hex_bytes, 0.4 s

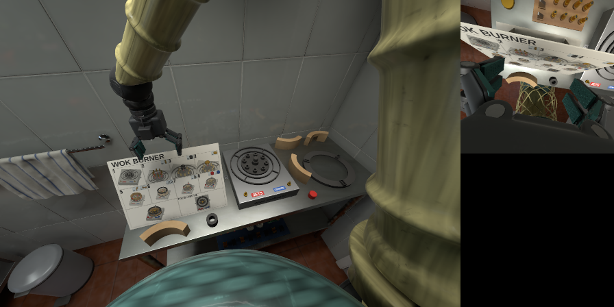R -234 362 383, 0 100 0, 99 0 16, 112. Base. Camera 679, 0 69 72, 100 0 0

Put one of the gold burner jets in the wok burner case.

9079547A07FE7FF7E2635800800803
